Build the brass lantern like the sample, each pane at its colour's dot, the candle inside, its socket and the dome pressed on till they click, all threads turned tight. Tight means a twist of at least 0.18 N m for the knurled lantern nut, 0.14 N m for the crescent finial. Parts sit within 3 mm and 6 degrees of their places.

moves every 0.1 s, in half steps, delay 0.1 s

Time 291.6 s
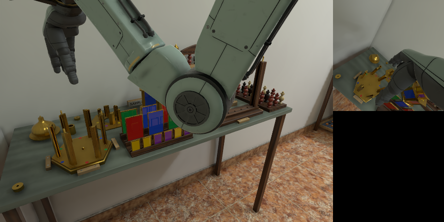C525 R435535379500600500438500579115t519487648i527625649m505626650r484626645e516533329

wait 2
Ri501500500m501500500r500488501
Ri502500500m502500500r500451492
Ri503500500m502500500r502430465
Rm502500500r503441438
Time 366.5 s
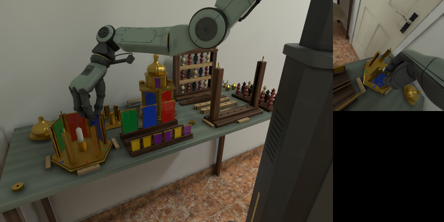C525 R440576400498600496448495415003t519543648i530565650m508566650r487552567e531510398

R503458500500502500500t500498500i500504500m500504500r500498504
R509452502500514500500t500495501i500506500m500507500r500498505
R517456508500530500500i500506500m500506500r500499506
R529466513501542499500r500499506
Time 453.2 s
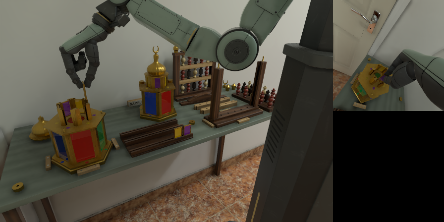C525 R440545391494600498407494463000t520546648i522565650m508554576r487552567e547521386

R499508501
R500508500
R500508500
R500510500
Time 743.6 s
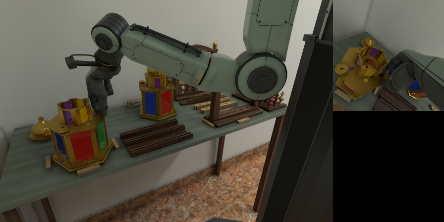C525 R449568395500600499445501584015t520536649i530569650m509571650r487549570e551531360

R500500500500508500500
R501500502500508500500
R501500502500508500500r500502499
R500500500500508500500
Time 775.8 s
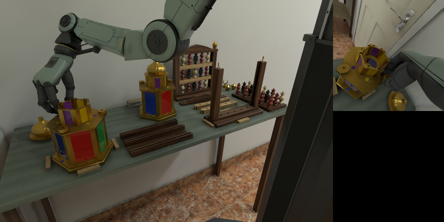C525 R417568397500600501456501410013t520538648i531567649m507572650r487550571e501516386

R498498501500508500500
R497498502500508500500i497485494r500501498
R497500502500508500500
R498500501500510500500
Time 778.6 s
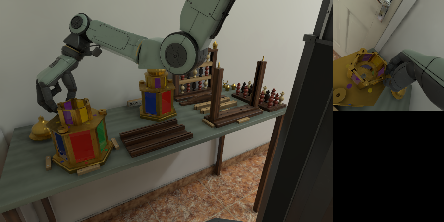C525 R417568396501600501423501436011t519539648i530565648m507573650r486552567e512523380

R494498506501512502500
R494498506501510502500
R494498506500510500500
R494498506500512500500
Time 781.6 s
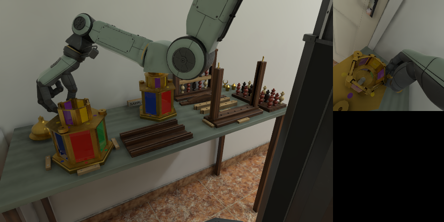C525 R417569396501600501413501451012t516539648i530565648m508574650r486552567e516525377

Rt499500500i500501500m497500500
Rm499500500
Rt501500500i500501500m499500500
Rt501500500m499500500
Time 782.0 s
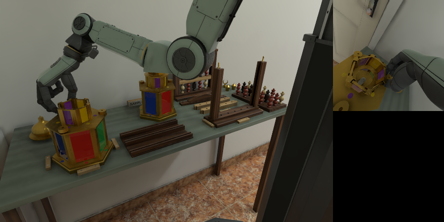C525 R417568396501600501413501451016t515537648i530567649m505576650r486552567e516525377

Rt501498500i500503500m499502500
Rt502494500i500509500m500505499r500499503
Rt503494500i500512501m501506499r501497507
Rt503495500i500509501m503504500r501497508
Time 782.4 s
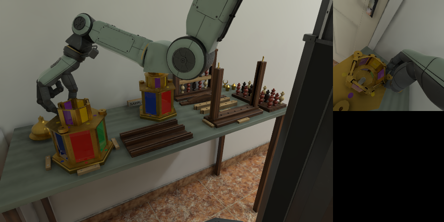C525 R417569396502600501413502451021t516535648i530571649m504579650r486552568e516525377

Rt503498501i500504501m503500501r501498508
Rt501501501m503497501r500499506
Rt501506499i500499500m501498499r500500503
Rt501516496i500494498m500494497r500501498
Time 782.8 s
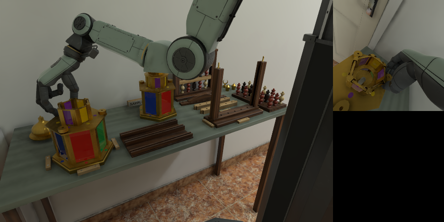C525 R417568396501600500413501451030t520531649i530578650m508581650r487548578e516525377

Rt501520495i499491498m500492497r500500496
Rt499496501i500502501m500500501r500500501
Rt499492502m500502502
Rt499491502
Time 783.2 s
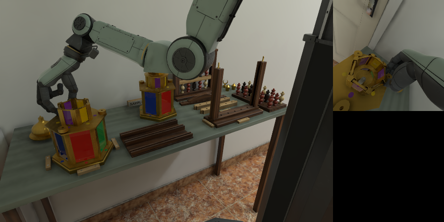C525 R417569396502600500413502451017t520540647i530573648m508578649r487548576e516525377

Rt499496501i501503501
R498500501500498500500t500499500i501503500r500500501
R495498503501488502500
R493496504501476502500t500501500i500503501
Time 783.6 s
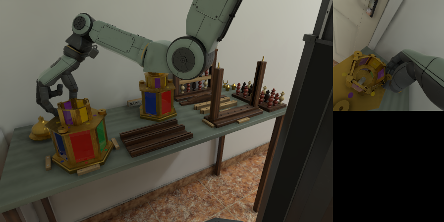C525 R417568396501600500413501451028t519532649i531578650m508580650r487548579e516525377

R495496503500470500500i500501500m500499499
R498498501500468500500i500499500
R500500500500468500500
R501498502500468500500
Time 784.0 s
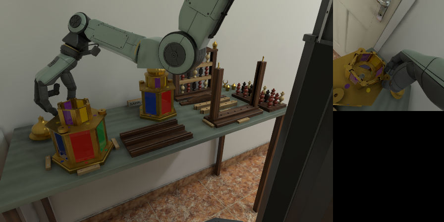C525 R416568397500600501425501433027t519533649i531580650m508579650r487548580e511522381

R501500502499468498500
R501502502499468498500
R500502500500468500500
R500502500500470500500
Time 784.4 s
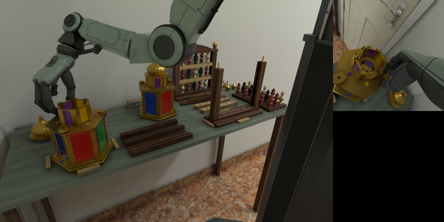C525 R416568397500600501444501417027t519533649i531579650m508579649r487548580e504518385

R500500500500482500500
hold
hold
R500500500t500502500i500498500m500499500
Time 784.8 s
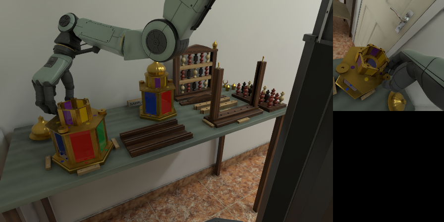C525 R416568397500600501457501410027t519533649i531579650m508579649r487548580e501516386

Rt500506500i500495500m500496500
hold
Rt500501500i500495500m500496501
Ri500495500m500496500
Ri500495500m500495500
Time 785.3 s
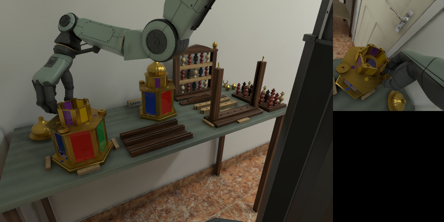C525 R416568397500600501457501410019t520536649i531574650m508575650r487548580e501516386

Rt500503499i499499499m500499499
Rt501517495i498495497m500494497r500500498
Rt503531489i498488495m499488494r500500496
Rt505539484i497483494m499483492
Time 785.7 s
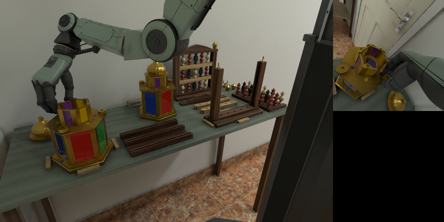C525 R416568397500600501457501410017t519536649i530571649m508573650r487548580e501516386

Ri497483494r500500496
Rt505536485r500500497
Rr500500497
Rr500500497
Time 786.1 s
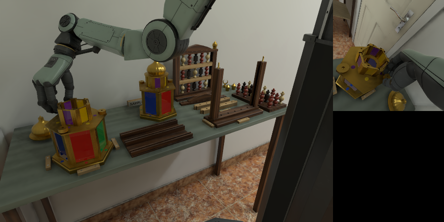C525 R416568397500600501457501410014t519538648i531570649m508572649r487549574e501516386

Rr500501497
R499500498500502500500
R499500498500506500500r500501497
R499500498500510500500
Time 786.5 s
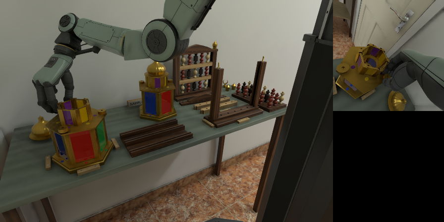C525 R416568397500600501456501410014t519538648i531570649m508572649r487549571e501516386

R499500498500510500500
R499500498500508500500r500502498
R499500498500508500500
R499500498500510500500
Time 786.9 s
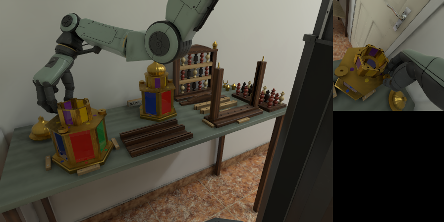C525 R416568397500600501451501413013t518538648i531570649m508572649r487550568e502517386

R499500498500510500500
R497500499500508500500
R497500499500508500500
R497500499500510500500t509537485
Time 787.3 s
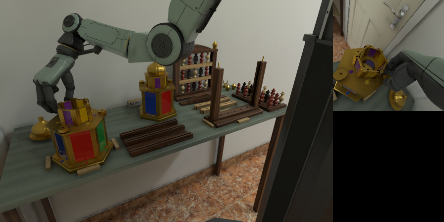C525 R417568397500600501446501416013t517538648i531569649m508572649r487552567e504518385

R497500499500510500500
R496500498500510500500
R496500498501510502500
R497500499501510502500
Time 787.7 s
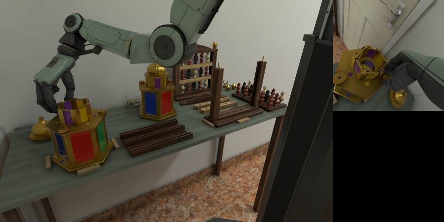C525 R417568397501600501440501420013t516538648i531569649m508573649r487552567e505519384

R497500499500510500500t511537484
R496500498500510500500
R495500499500510500500
R496500500500510500500t513537484i497486494m498482491
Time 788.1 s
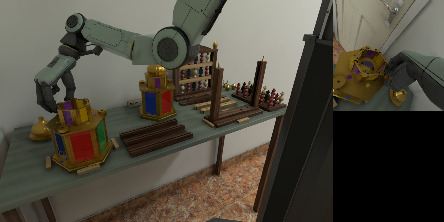C525 R417568397500600501435501424013t515538648i531569649m508573650r487552567e507520383

R496500500500510500500
R495500499500510500500
R495498499500510500500t515537484
R495498499501510502500
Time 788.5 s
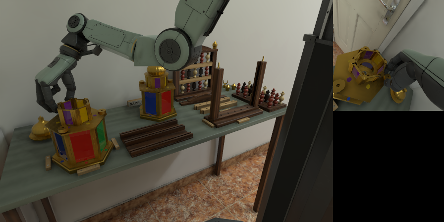C525 R417568397501600500431501428013t514539648i531568649m506573649r487552567e509521382

R495498499501512502500
R495498499500512500500
R495500499500510500500
R495500499501510502500
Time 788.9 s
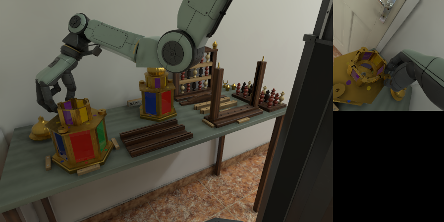C525 R417568397501600501427501432013t515538648i531568649m506573649r487552567e510522381

R495498499501512502500t516538484i496486494
R496498500500512500500
R496498500500510500500
R496498500500510500500
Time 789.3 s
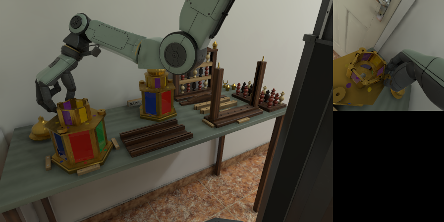C525 R416568397501600501423501437013t515538648i530569649m506573649r487552567e512523380

R497498502501512502500t507534484
R498498504501512502500t503533485m501481491
R496498505500510500500t500532486i498485494m501479490
R498498508500510500500t493523489m501482492
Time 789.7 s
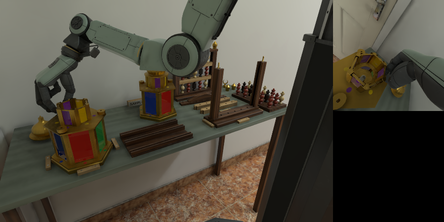C525 R416568396501600501419501442000t532551644i529566648m506572649r487552567e513523379

R498498508501512502500
R500498507501512502500
R500500507500510500500t493525488m499480491
R498500508502510499500
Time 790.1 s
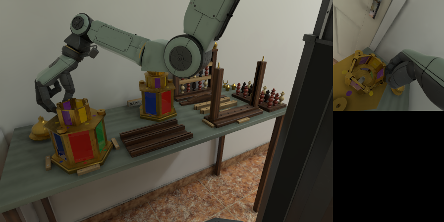C525 R416568396500600500415500447000t532551645i530565648m508573650r487552567e515524378

R498500508503510501500
R500500507
R499500505
hold
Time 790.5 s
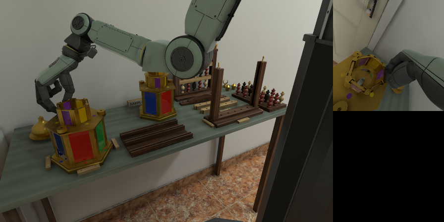C525 R416568396501600500413501451000t532551645i530565648m509573650r487552567e515524378

hold
R500500500500500500500
hold
Rt493523489i497485494m498481491
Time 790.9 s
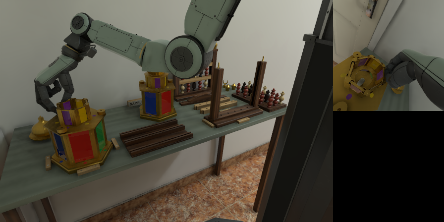C525 R416568395501600499413501450000t531553644i530566648m508571650r487552567e515524378

Ri497484494
Rt496522489
Rt495515493i498489495m500487493r500499502
Rt491497500i500501499m501498497r500497507
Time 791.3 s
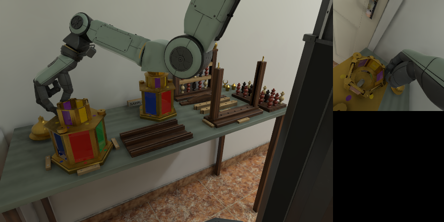C525 R416568395501600499413501450000t531554644i530566649m506569650r487552567e515524378

Rt489481504i501512501m501508500r500499508
R504502507t488477504i501513501m501510500r500500508
Rt486473505m501510501r500499506
Rt485472505m501504501r500498504
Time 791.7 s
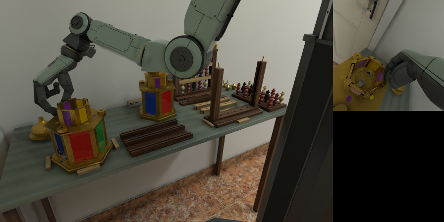C525 R416568395501600499413501450006t529551644i531576650m508576649r487550575e515524378

Rt483470504i500501500
Rt482469504i500499500m500499500
Rt481468504
R507508517t480466504
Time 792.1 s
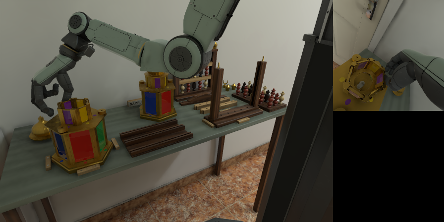C525 R415567394502600499413501450015t527545645i531580650m509580650r487548579e514524378

Rt479465503
Rt478465503
Rt477465502
Rt476465501
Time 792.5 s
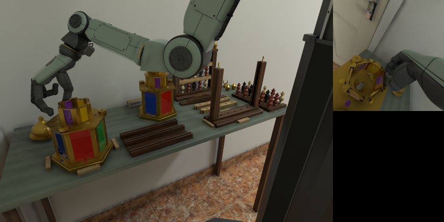C525 R415567393501600498413500450018t525543646i531579650m508580650r487548579e514524378

Rt476465501
Rt475464500
R506514519t475464500
Rt474463500
R508512526505492501500t474463499
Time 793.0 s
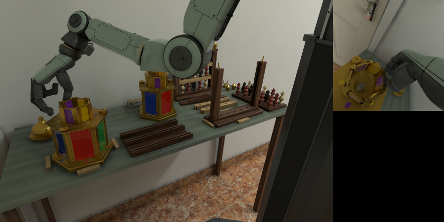C525 R415566393502600498413500450020t523540646i531579650m508580650r487548579e514524378

R511512531506480503500t473463499
R509514532504472502500
R509516527503470501500t473463498
R508518526504468502500
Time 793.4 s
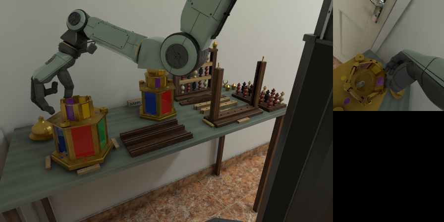C525 R416566394501600499420501439022t521538647i531579650m508580650r487548579e511522380

R508518526502468503500
R508520526502468503500t476464498
R508520526500466504500t491486501i500499500m500497499
R505522525500466504500t499504499i499495499m500493498r500501497
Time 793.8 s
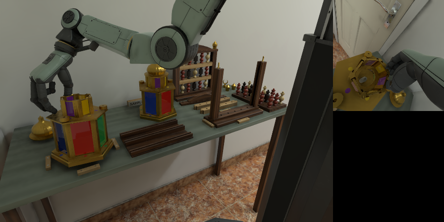C525 R416565394502600501437502422024t519536647i531578649m508580650r487548579e505519383

R500512512499468503500t512534494i499490497m499490496r500500496
R499502498501478502500t512542488i498485495m499485494
R501500495501490502500t504496502i500502501m500503501r500500503
Rt503490503i500505502m501506502
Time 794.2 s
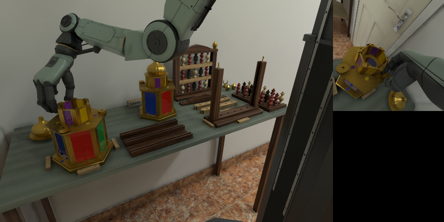C525 R416568398500600501455501411014t517541646i531575649m508574648r487548576e501516387

R502500499t503494502i500503501m501503501
Rt502514496i499493498m500492498r500500499
R500500500t503531489i498484495m499484494r500500496
R500500500t503534486i498483494m499482492
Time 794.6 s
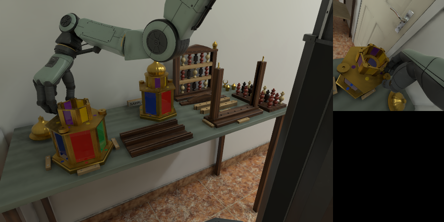C525 R417568398500600501457501410020t520537648i530577650m508577649r487549579e501516386

R501498502t503527490i498489496m499486494r500500496
Rt502523492i498491497m499488495r500500497
Rt502521493m499488496r500500497
Rt502522492i499490497m499487495r500501497
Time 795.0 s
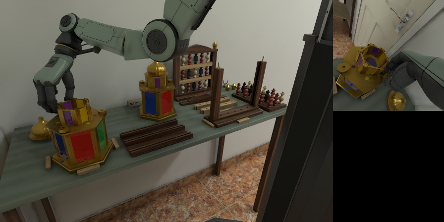C525 R417568398500600501457501410014t520541647i530574649m508574649r487549574e501516387

Rt503526490i499488496m500486494r500501497
R500500500500504500500t503529488i498486496m500484493r500501497
R500500500500508500500i498486495r500501497
R500500500500508500500t502523492i498490497m499487495r500501497
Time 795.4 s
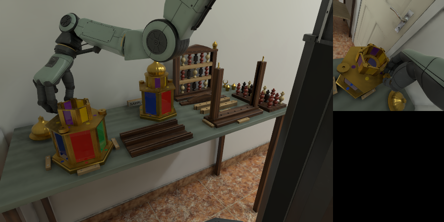C525 R417568398500600501456501410014t520541647i531573649m508574649r487550570e501516386

R500500500500508500500t502522492
R500500500500508500500m499487494r499501499
R500500500500508500500t504526490i498489496m499485493
R498500501500508500500t505529488i498487495m499483492
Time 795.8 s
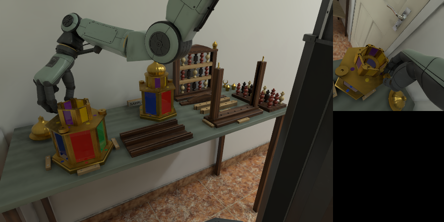C525 R417568398500600501450501413014t519541647i531573649m508575650r486551567e503517386

R498500501500510500500t505531487i497486495
R500500500500510500500t505533486i497484494m499480491
R499500498500508500500t506533486
R497500499500508500500
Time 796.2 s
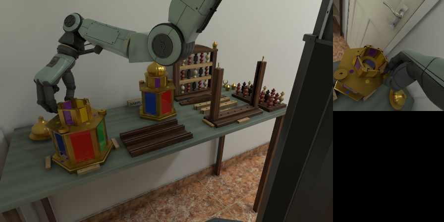C525 R417568398500600501445501417013t518541647i531573649m508575649r486551567e504518385

R498500501500508500500
R498500501500510500500
R498500501500510500500
R498500501500510500500
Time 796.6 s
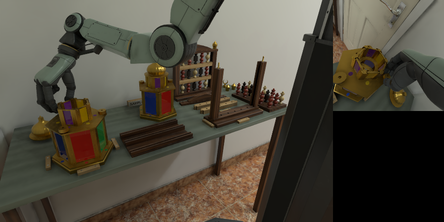C525 R417568398500600501440501420013t518541647i531572649m509574650r486551567e506519384

R498500501500510500500t509534486
R498500501500510500500
R498500501500508500500
R498502501500508500500t511534486
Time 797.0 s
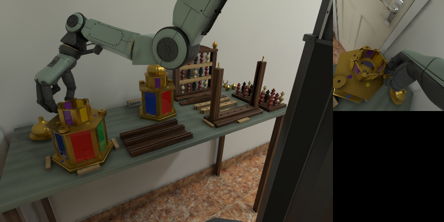C525 R417568398501600501435501424013t517541647i531572649m509575650r486551567e507520383

R498502501501510502500
R498500501501510502500
R497502502500510500500
R497502502498510501500t513534485m498479490
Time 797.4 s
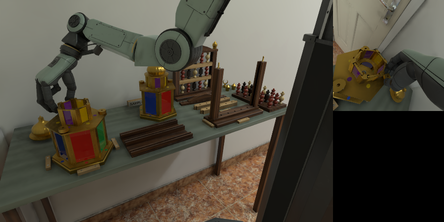C525 R417568397500600501431501428013t516541647i532571649m509575650r486551567e509521382

R497500502498512501500
R496500500500512500500
R497502499500510500500
R498502501500510500500t515535485i496486495
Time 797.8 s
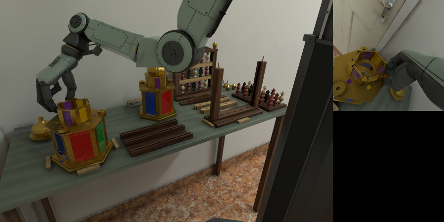C525 R417568397501600501426501432013t516541647i532571649m509575650r486551567e510522381

R498500501500512500500
R498502501500512500500
R497502502500510500500
R497502502498510501500t516535484m498478489
